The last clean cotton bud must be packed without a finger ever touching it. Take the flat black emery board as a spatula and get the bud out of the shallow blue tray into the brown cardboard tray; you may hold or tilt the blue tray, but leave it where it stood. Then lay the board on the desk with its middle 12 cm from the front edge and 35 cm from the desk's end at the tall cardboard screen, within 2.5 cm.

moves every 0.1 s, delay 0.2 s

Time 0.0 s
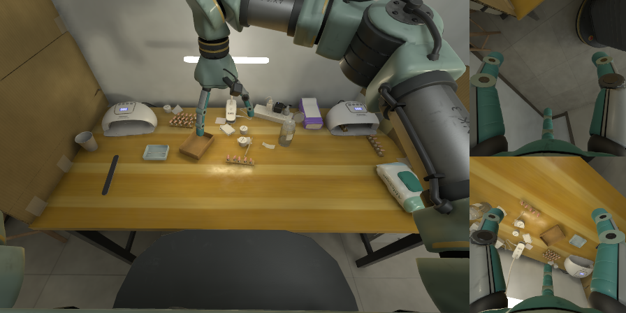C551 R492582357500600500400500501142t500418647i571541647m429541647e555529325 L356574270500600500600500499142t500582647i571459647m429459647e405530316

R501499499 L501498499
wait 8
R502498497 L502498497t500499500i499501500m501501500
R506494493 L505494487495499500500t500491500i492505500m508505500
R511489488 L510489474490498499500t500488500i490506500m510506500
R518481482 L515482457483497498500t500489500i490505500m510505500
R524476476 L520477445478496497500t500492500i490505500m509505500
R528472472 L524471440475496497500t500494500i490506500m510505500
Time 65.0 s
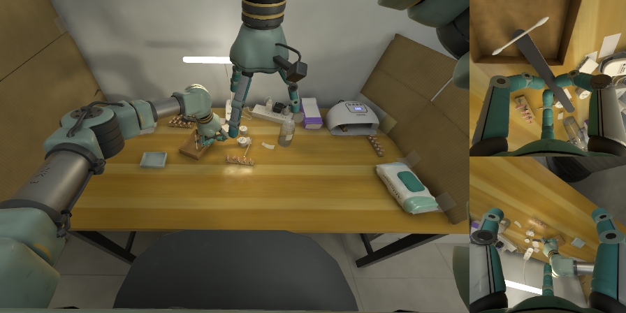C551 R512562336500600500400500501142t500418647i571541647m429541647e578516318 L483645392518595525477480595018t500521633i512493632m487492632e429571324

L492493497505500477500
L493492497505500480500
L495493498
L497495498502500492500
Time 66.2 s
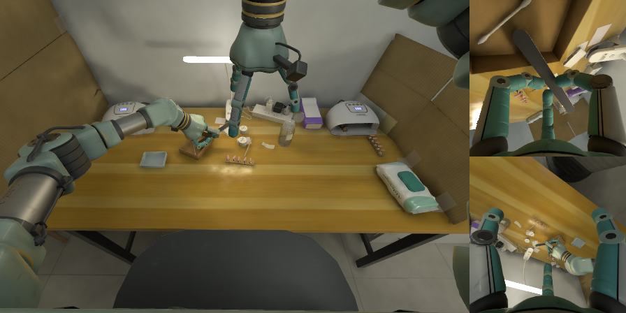C551 R512562336500600500400500502142t500418647i571541647m429541647e578516318 L480641392553579531469483594018t500521633i512493632m487492632e411579316

hold
hold
L503488499499500504500
L502479497497501508500
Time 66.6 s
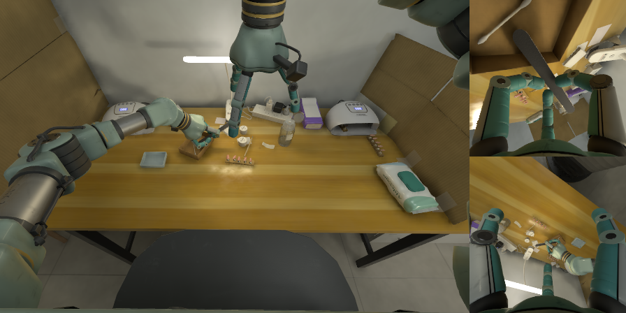C551 R512562336500600500400500501142t500418647i571541647m429541647e578516318 L480641392552579531469483594018t500521633i512493632m487492632e411579316

L493473489496503511500
L479475477494505513500
L466482467495506511500
L457489461495507509500
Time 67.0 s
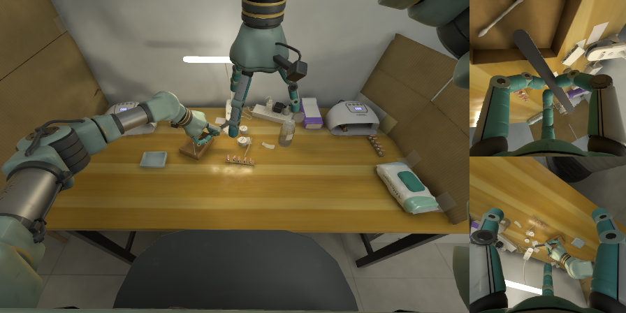C551 R512562336500600500400500501142t500418647i571541647m429541647e578516318 L481637391548583529471483594018t500521633i512493632m487492632e412575317

L453495459495507507500e460488479
L452500458495508505500e460491476
L453502458496508505500e461493474
L453504458496508504500e463495473
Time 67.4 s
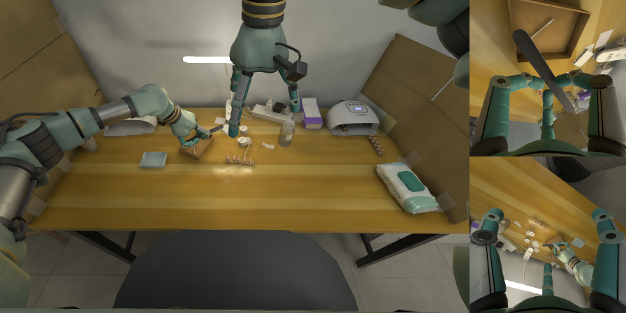C551 R512562336500600500400500501142t500418647i571541647m429541647e578516318 L469633381541589522479485597018t500521633i512493632m487492632e401569314

L453506458496508504500
L453509458496507504500
L455517462496507504500
L460525468497506503500
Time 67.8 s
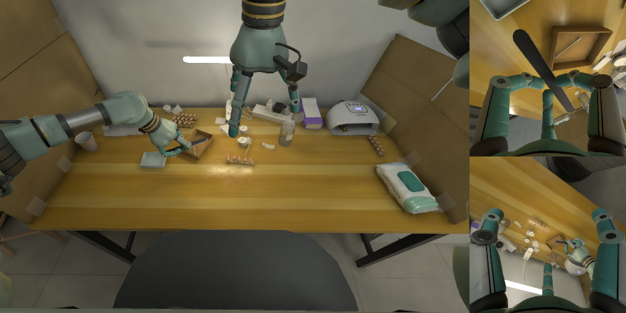C551 R512562336500600500400500501142t500418647i571541647m429541647e579516318 L454635369538591516487489599018t500521633i512493632m487492632e389567305

L472531479
L485532491
L495524503499501501500
L500514511
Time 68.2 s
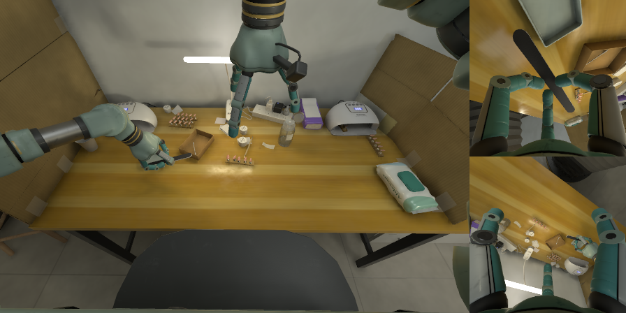C551 R512562336500600500400500501142t500418647i571541647m429541647e579516318 L442642359536593510494492599018t500521633i512493632m487492632e381569297

L501505518
L501501521
L501499524
L501498525501500500500
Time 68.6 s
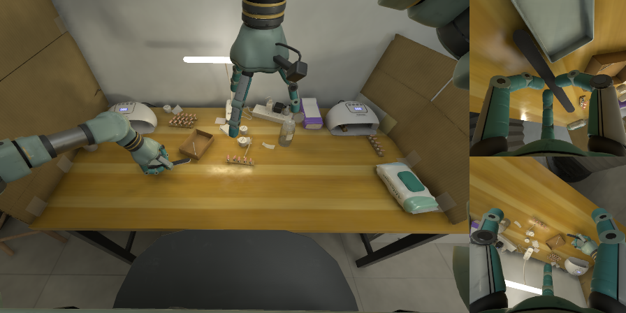C551 R512562336500600500400500502142t500418647i571541647m429541647e579516318 L440648361536593509495493600018t500521633i512493632m487492632e383572298

L501498521
L501498516
L501498509
hold
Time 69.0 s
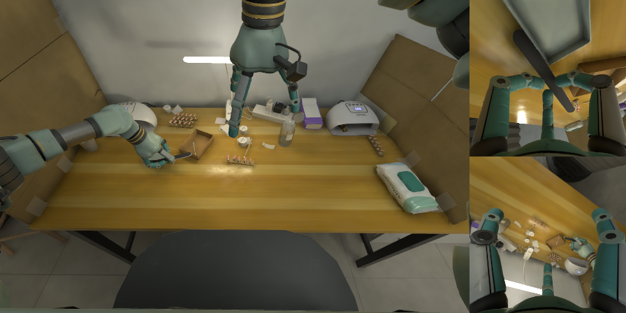C551 R512562336500600500400500501142t500418647i571541647m429541647e579516318 L440648368536593509495492600018t500521633i512493632m486492632e388573303

hold
hold
hold
L500496489500500501500
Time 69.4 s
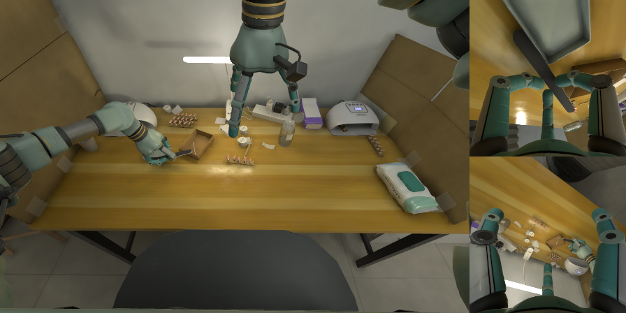C551 R512562336500600500400500501142t500418647i571541647m429541647e579516318 L440648371536593509495492600018t500521633i512493632m486492632e390574304

L498494477500500502500e487491492
L492494460498500506500
L487496448497501510500
L481499441496501514500
L477502438495501517500
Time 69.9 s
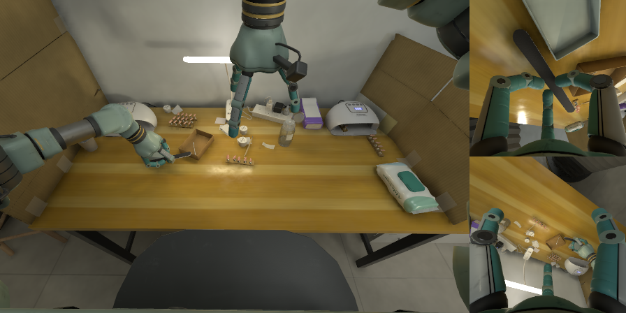C551 R512562336500600500400500501142t500418647i571541647m429541647e579516318 L439647366534594509495492600018t500521633i512493632m486492632e386572301

L475505438494501518500
L475508441494501518500
L479513453495500515500
L485517467497500510500
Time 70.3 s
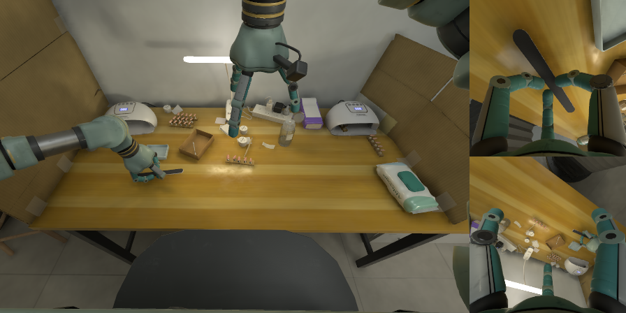C551 R512562336500600500400500501142t500418647i571541647m429541647e579516318 L432648349519598505497496600018t500521633i512493632m486492632e379567295

L492517481498500506500
L497514491
L500508496
hold
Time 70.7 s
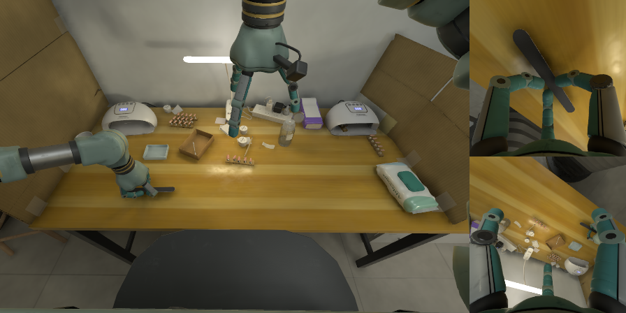C551 R512562337500600500400500501142t500418647i571541647m429541647e579516318 L426653337506600501498499600018t500521633i512493632m486492632e376567291

hold
hold
L501499499
hold
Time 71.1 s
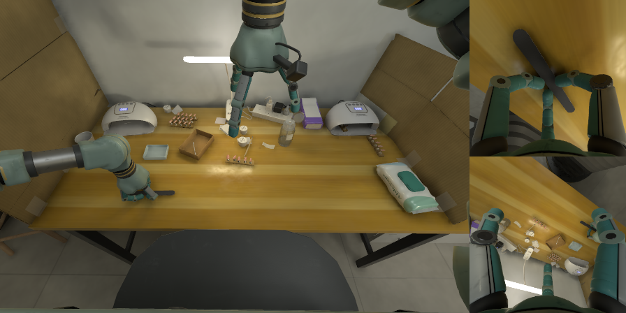C551 R512562336500600500400500501142t500418647i571541647m429541647e579516318 L426655336505600500498500600018t500521633i512493632m486492632e376568291

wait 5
Lt500498498i500501500m500501499
Lt500501500i499500500m501500500
Lt500502500i501499500m499499500
Lt500503500i503498500m497498500
Lt500505500i508496500m493496500
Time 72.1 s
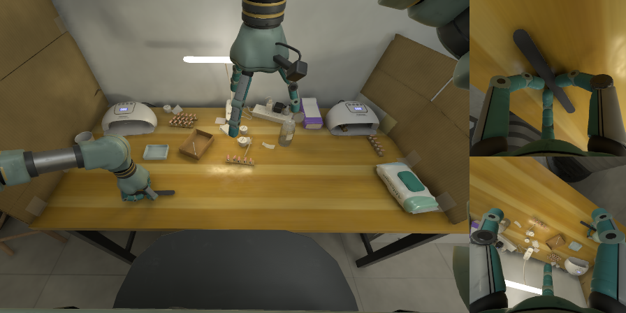C551 R512562336500600500400500501142t500418647i571541647m429541647e579516318 L426655336505600500498500600018t500522633i512492632m487492632e376568291

Lt500508501i512494501m489494501
Lt500505500
Li507496501
L501498500
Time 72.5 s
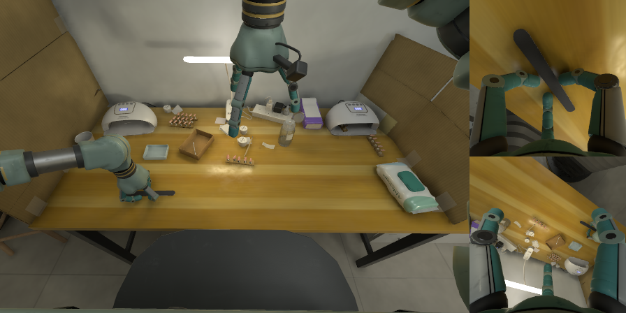C551 R512562336500600500400500501142t500418647i571541647m429541647e579516318 L426655336505600500498500600035t500529633i521488632m479488632e376568291

L501496500
L501492500
L501486499
L501478498
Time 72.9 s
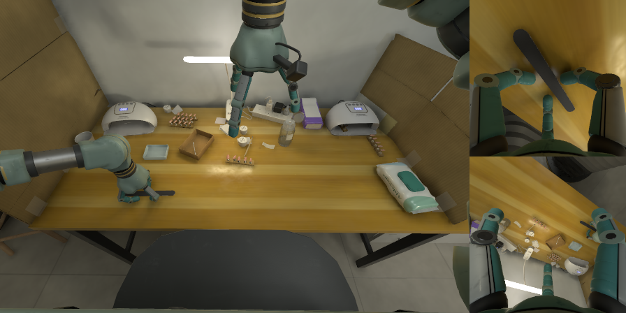C551 R512562336500600500400500501142t500418647i571541647m429541647e579516318 L426655336505600500498500600043t500530633i525485633m475486633e376568291

L501467497
L501456494
L501447490
L501445487
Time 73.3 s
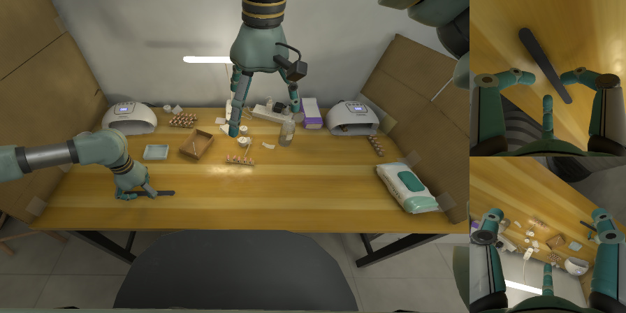C551 R512562336500600500400500501142t500418647i571541647m429541647e579516318 L426649336505600500498500600043t500530633i525485633m475486633e375566291

L501449485
L501461487
L501475491
hold
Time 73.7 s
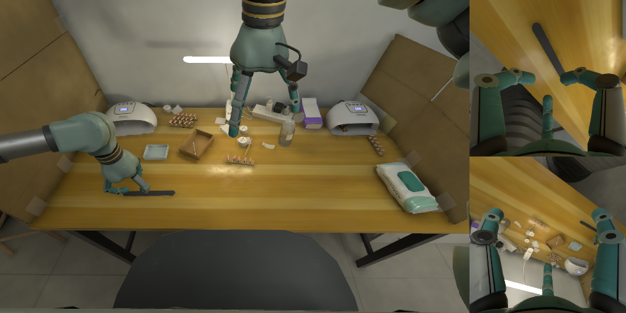C551 R512562336500600500400500501142t500418647i571541647m429541647e579516318 L426633332505600500498500600043t500530633i526485633m475486633e372558288

hold
hold
hold
hold
